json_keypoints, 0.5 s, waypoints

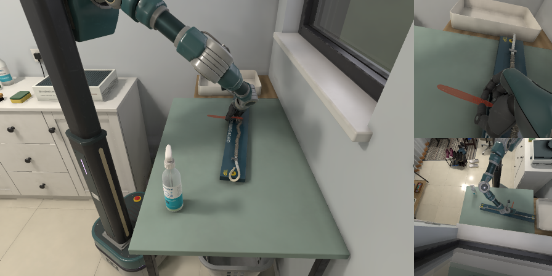R 400 -348 22, -21 38 -90, 94 33 -8, 1, tips 17 34 107, 19 55 108, 6 45 63, -10 43 56, -22 42 51. Base. Camera -494 -846 638, 67 46 -58, 56 -83 -1
{"arm": {"points": [425.1, -394.5, 129.6, 390.2, -352.0, 22.4, 410.4, -344.9, 20.8], "thumb": [17.4, 33.8, 106.9], "index": [19.1, 55.4, 108.0], "middle": [6.4, 45.2, 63.2], "ring": [-10.0, 43.3, 55.9], "little": [-21.8, 42.0, 50.6]}, "base": [0.0, 0.0, 0.000]}

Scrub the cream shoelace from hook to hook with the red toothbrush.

{"arm": {"points": [353.5, -429.4, 128.5, 319.0, -385.8, 21.6, 337.8, -379.3, 20.1], "thumb": [18.8, 48.0, 98.6], "index": [21.5, 41.7, 98.6], "middle": [6.4, 44.5, 62.8], "ring": [-10.2, 43.5, 55.9], "little": [-21.2, 41.1, 51.4]}}
